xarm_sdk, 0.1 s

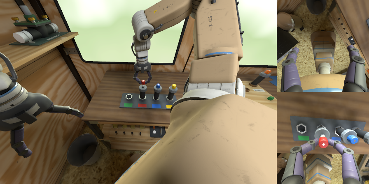R 333 -441 173, -1 -9 -100, -79 -61 7, 17, tips 0 -16 145, 0 17 145. L 348 -2 253, 0 0 -100, 0 -100 0, 126, tips 0 75 146, 0 -74 147. Base. Head -52 45. Camera 78 -67 542, 43 -56 -71, -79 -62 0
right.set_servo_cartesian([333.1, -441.4, 172.8, 176.0, -3.8, -52.3])
right.set_gripper_position(112)
right.move_thumb(0.0, -15.9, 144.5)
right.move_index(0.0, 17.3, 145.3)
left.set_servo_cartesian([347.6, -1.7, 252.6, -179.9, 0.1, 0.0])
left.set_gripper_position(850)
left.move_thumb(0.0, 74.6, 146.0)
left.move_index(0.0, -74.0, 146.6)
base.move(0.0, 0.0, 0.0)
head.move(-52.0, 45.0)

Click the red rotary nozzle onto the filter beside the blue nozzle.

right.set_servo_cartesian([333.1, -441.8, 171.5, 176.3, -4.0, -52.4])
right.set_gripper_position(11)
right.move_thumb(0.0, 7.6, 132.3)
right.move_index(0.0, -17.2, 126.1)
left.set_servo_cartesian([347.3, -1.5, 252.7, -179.9, 0.1, 0.0])
